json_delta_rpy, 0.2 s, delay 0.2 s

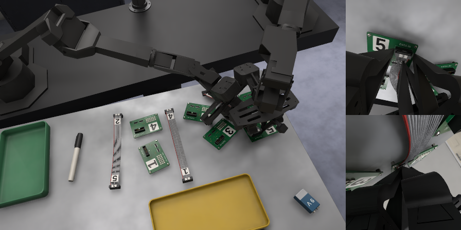R 448 154 20, 70 50 -51, -42 86 27, 0. L 468 163 25, -6 0 -100, 8 -100 0, 32. Camera 762 -80 630, -55 8 -83, 27 96 -9

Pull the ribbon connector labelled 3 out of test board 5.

{"left": {"position": {"x": 0.2, "y": 0.2, "z": 1.5}, "rotation": {"roll": -0.1, "pitch": -0.2, "yaw": 0.0}}}
